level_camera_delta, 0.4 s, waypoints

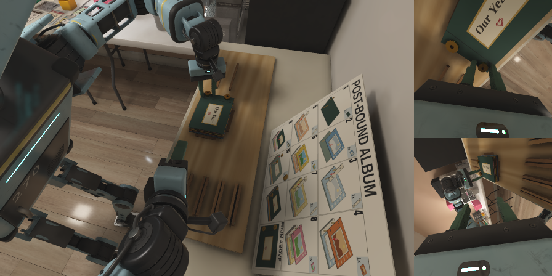R -68 416 241, 6 41 91, -10 91 -40, 60. L -18 558 592, -1 100 1, -99 -1 -16, 30. Camera 1436, -3 81 58, 100 4 0

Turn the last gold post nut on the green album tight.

R500500500 L500500500500500500470
